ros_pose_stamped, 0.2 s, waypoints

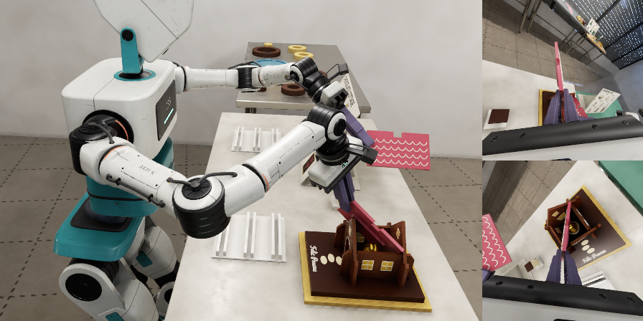R 600 -152 176, 33 29 -90, -64 -64 -43, 8. L 659 6 263, 65 -53 -54, 1 -71 71, 7. Base. Camera 404 -1013 736, -6 88 -47, 100 8 2
right_pose: {position: {x: 0.6001, y: -0.1517, z: 0.1761}, orientation: {x: -0.900, y: 0.375, z: -0.097, w: 0.201}}
right_gripper: {position: 0.0077}
left_pose: {position: {x: 0.6592, y: 0.0057, z: 0.2626}, orientation: {x: 0.867, y: 0.135, z: 0.318, w: 0.358}}
left_gripper: {position: 0.0073}
base: {forward: 0.0000, left: 0.0000, turn_left: 0.000}

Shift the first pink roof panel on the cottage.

right_pose: {position: {x: 0.5956, y: -0.1492, z: 0.1942}, orientation: {x: -0.900, y: 0.375, z: -0.098, w: 0.202}}
right_gripper: {position: 0.0000}
left_pose: {position: {x: 0.6588, y: 0.0050, z: 0.2638}, orientation: {x: 0.868, y: 0.132, z: 0.318, w: 0.358}}
left_gripper: {position: 0.0000}
base: {forward: 0.0000, left: 0.0000, turn_left: 0.001}
